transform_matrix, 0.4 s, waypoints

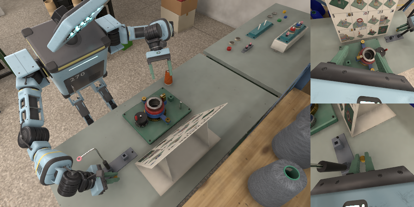R 702 -202 889, 18 68 -71, 97 -26 -1, 16. L 528 243 1105, 63 -31 -71, -45 -89 -1, 79. Base. Camera 1043 -213 1750, -49 38 -78, 66 75 -4
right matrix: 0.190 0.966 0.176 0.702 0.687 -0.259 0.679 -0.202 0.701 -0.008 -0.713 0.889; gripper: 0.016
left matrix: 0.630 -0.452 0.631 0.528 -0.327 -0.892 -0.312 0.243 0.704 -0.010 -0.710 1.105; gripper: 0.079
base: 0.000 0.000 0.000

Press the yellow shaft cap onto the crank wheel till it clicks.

right matrix: 0.190 0.966 0.176 0.701 0.687 -0.259 0.679 -0.202 0.702 -0.008 -0.712 0.904; gripper: 0.000
